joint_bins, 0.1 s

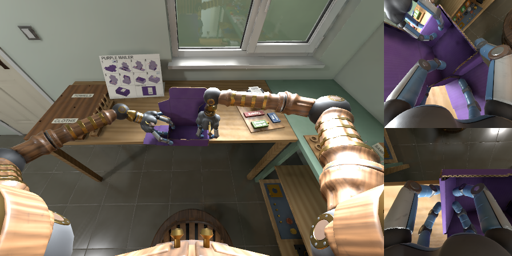R joints 37 79 -102 108 76 -80 29, 615 -84 861, 0 3 -100, 72 69 2, 45, tips 0 -35 177, 29 1 176, 1 29 176, -33 -1 177. L joints 66 70 -106 104 115 -46 21, 631 128 886, 7 -81 -59, -100 -5 -5, 160, tips 0 94 181, 20 0 179, 1 -85 179, -60 -2 181. Torso joints 324. Base. Head 0 52. Camera 110 1 1562, 61 0 -79, 0 -100 0

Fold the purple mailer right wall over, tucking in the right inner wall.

128 128 127 128 126 128 129 33 128 128 128 128 128 128 127 127 128 129 128 128 128 128 128 128 128 128 128 189 128 128 128 128 128 128 128 128 128 128 128 128 128 128 128 128 128 128
